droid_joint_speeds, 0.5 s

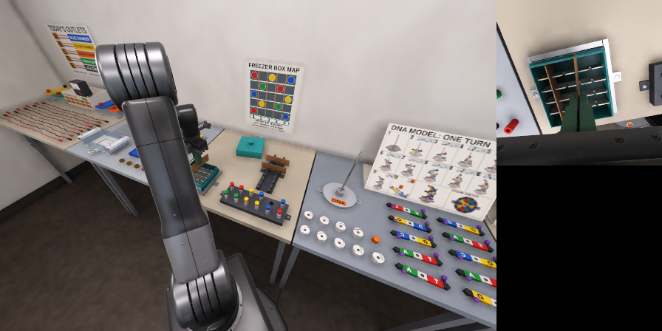R joints 4 37 81 0 62 53, 569 -99 910, 0 0 -100, -84 -55 0, 1. Torso joints 395. Base. Camera -93 -36 1443, 67 -32 -67, -43 -90 0

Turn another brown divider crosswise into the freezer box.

[-0.08, 0.06, -0.01, 0.00, -0.07, -0.14, 1.00, 0.000, 0.000, 0.000, 0.000]
